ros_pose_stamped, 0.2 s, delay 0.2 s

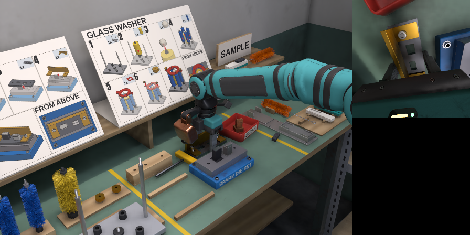R 821 -21 13, 0 0 -100, -100 -4 0, 56. Camera 19 713 749, 69 -53 -50, -62 -78 -4
pose: {position: {x: 0.8212, y: -0.0206, z: 0.0134}, orientation: {x: 0.720, y: -0.694, z: 0.001, w: 0.001}}
gripper: {position: 0.0558}

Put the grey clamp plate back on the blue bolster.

pose: {position: {x: 0.8215, y: -0.0199, z: 0.0687}, orientation: {x: 0.720, y: -0.694, z: 0.002, w: 0.001}}
gripper: {position: 0.0456}
